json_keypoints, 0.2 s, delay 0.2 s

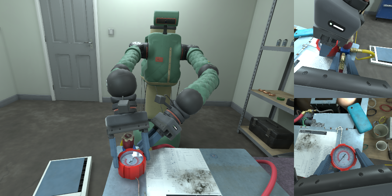R 1204 -204 37, 49 19 -85, 34 -94 -1, 75. L 1134 -176 27, 35 -72 -60, -94 -26 -24, 21. Camera 1543 -184 336, -94 3 -34, 2 100 4
{"right": {"points": [1144.4, -226.7, 139.2, 1187.6, -159.8, 37.7, 1219.4, -249.1, 36.7]}, "left": {"points": [1092.0, -89.7, 98.8, 1115.3, -180.9, 21.6, 1153.6, -170.4, 31.6]}}

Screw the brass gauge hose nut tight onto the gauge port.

{"right": {"points": [1144.3, -224.9, 139.6, 1189.6, -163.4, 37.8, 1217.9, -243.5, 37.5]}, "left": {"points": [1097.7, -87.2, 99.9, 1125.7, -177.0, 24.7, 1144.7, -171.7, 28.1]}}
